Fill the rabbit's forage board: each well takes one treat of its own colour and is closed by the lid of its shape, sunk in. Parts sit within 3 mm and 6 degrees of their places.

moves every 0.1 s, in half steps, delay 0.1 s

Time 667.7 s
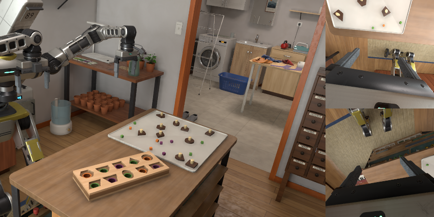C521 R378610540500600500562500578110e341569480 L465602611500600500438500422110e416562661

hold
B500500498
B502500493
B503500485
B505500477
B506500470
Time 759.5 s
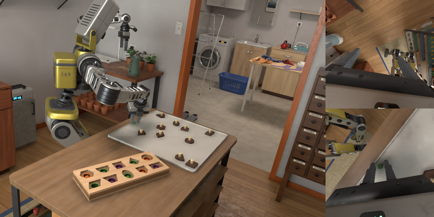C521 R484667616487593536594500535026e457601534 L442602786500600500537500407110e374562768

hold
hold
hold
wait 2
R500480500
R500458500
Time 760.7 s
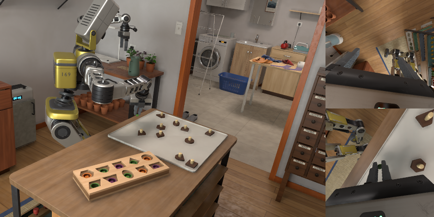C521 R487652610491593536597500524012e452600532 L442602786500600500537500407110e374562768

R562494357500564500500e394504475
R556500332500568500500e395504485
R545502317500570500500e403500494
R526502308498570499500e414500502
R511500305497570500500e425498505
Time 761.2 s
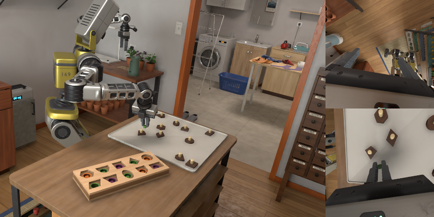C521 R500650567514592536593500464012e425600528 L442602786500600500537500407110e374562768

R496500306497570500500e438498507
R484502312498570499500e450500508
R473502324498570499500e460498508
R464502335497570500500e471496506
R457500349497570500500e472494507
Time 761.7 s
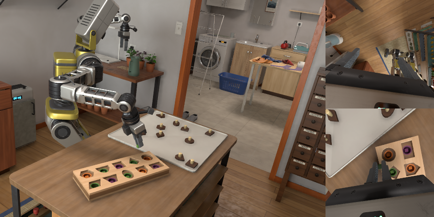C521 R494650518533592521552501415012e409600530 L442602786500600500537500407110e374562768

R451502363497570500500e479494505
R448500378499570502500
R447500389499570502500
R448500402497568500500
R448500415498568499500
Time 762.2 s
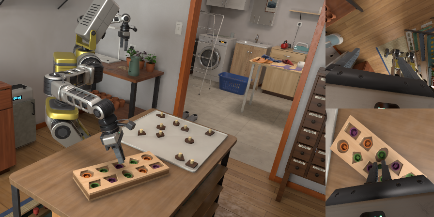C521 R480650484537593497490501401012e403598531 L442602786500600500537500407110e374562768

R447500427498570499500e488488503
R448502435499570502500e488490506
R451506445499564502500e496486502
R459510455500558500500
R469520468500546500500
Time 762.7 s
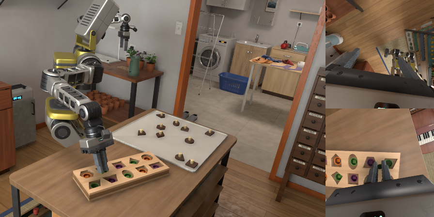C521 R466651467528593475434500425012e401594533 L442602786500600500537500407110e374562768

R480526480500530500500
R491524491499516502500
R498514496
R500506500
R500502500
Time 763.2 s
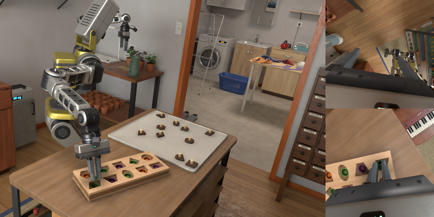C521 R462656463522593470420500440012e401594532 L442602786500600500537500407110e374562768

hold
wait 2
R500504500
R500508500
R500514500
R500516500
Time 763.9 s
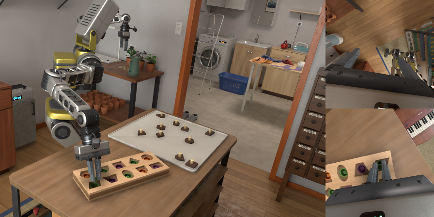C521 R462658463522593470420500440012e402594532 L442602786500600500537500407110e374562768

R500518500
R500516500
R500512500
R500508500
hold
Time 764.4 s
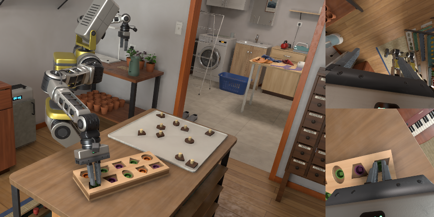C521 R462662463522593470420500440012e402596532 L442602786500600500537500407110e374562768

hold
hold
R500500500500500500514
R500500500500500500505
hold
hold
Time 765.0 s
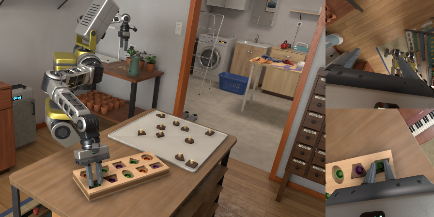C521 R462662463523593470420500440018e402596532 L442602786500600500537500407110e374562768

hold
hold
R500492500
R500476500
R502460501
R505454504e495486504
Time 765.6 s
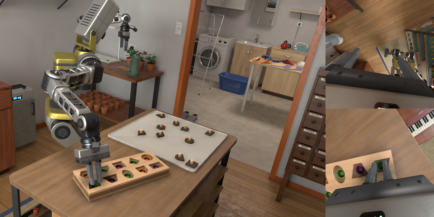C521 R462660463522593470420500440017e402595532 L442602786500600500537500407110e374562768

R519462514500496500500
R545480530500492500500
R573492549500488500500
R594498564500484500500
R606498572500482500500e545496489
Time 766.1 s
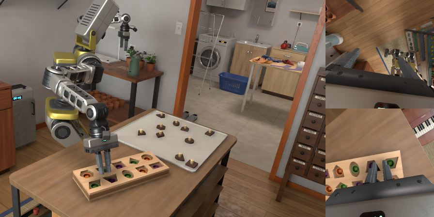C521 R471652469524593471423500436017e404591532 L442602786500600500537500407110e374562768

R609500575500482500500e550502489
R609500575501482498500e561506488
R608500576501484498500e566502491
R608500576500484500500e572508493
R608500576500482500500
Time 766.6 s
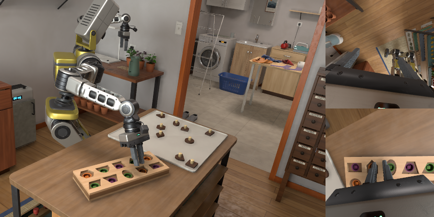C521 R501652488529593475435500424017e419590529 L442602786500600500537500407110e374562768

R609500575500482500500
R607502573500482500500
R609500575501482498500
R606500575500482500500
R603502573500482500500
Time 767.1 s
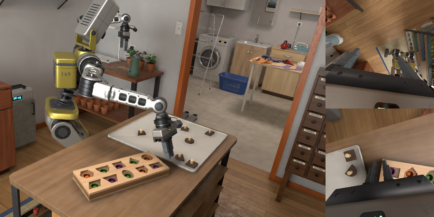C521 R531652508532593481448500414017e442594529 L442602786500600500537500407110e374562768

R596506568500484500500
R579514555498488499500
R558524540500490497500
R533524522
R514518508500498500500
